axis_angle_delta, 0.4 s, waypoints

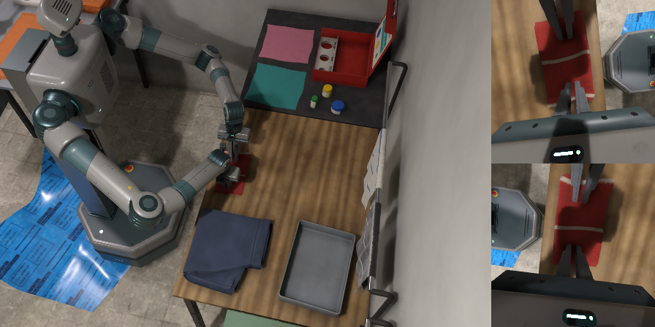R 601 -84 818, 0 21 -98, 100 1 0, 11. L 599 45 818, 0 -21 -98, -100 -1 0, 11. Base. Camera 931 -982 2436, -14 52 -84, 97 23 -2

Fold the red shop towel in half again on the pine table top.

right position: -3.9 -0.1 -0.2; rotation: 0.09 1.00 -0.05 0.2; gripper: 1.1
left position: -3.8 0.0 -0.2; rotation: 0.17 0.96 0.23 0.1
base: 0.0 0.0 0.0
